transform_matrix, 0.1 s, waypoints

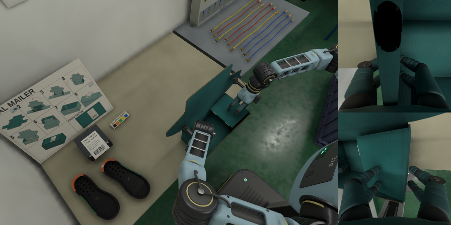R 440 -115 904, 6 26 -96, -4 -96 -26, 60, tips 19 -38 131, 19 38 131, -19 38 131, -19 -38 131. L 450 148 829, 1 1 -100, -3 -100 -1, 3, tips 19 8 131, 19 -12 131, -19 -12 131, -19 8 130. Base. Camera 325 432 1722, 35 -33 -88, -70 -72 -1
right matrix: 0.998 -0.036 0.056 0.440 -0.049 -0.965 0.259 -0.115 0.045 -0.261 -0.964 0.904; gripper: 0.060; thumb: 0.019 -0.038 0.131; index: 0.019 0.038 0.131; middle: -0.019 0.038 0.131; ring: -0.019 -0.038 0.131
left matrix: 0.999 -0.033 0.006 0.450 -0.033 -0.999 0.008 0.148 0.006 -0.008 -1.000 0.829; gripper: 0.003; thumb: 0.019 0.008 0.131; index: 0.019 -0.012 0.131; middle: -0.019 -0.012 0.131; ring: -0.019 0.008 0.130
base: 0.000 0.000 0.000

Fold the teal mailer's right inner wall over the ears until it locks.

right matrix: 0.998 -0.038 0.039 0.441 -0.040 -0.999 0.031 -0.112 0.038 -0.033 -0.999 0.894; ring: -0.019 -0.040 0.131
left matrix: 1.000 -0.031 -0.002 0.450 -0.031 -1.000 -0.003 0.149 -0.001 0.003 -1.000 0.825; gripper: 0.000; thumb: 0.019 -0.005 0.125; index: 0.019 0.011 0.118; middle: -0.019 0.012 0.118; ring: -0.019 -0.013 0.118
base: 0.000 0.000 -0.001
